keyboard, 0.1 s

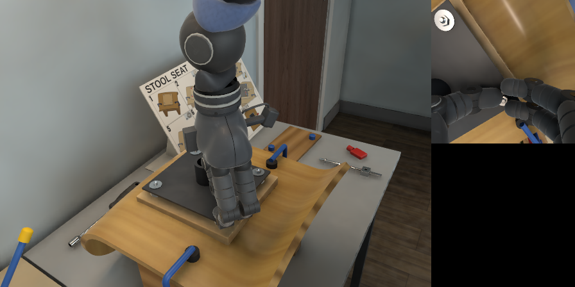R -9 394 426, 1 100 0, 31 -1 -95, 0, tips 0 -12 158, 15 6 158, -15 13 161. Base. Camera 625, -4 54 84, 100 7 0

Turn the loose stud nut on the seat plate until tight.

> d1 s1 e10
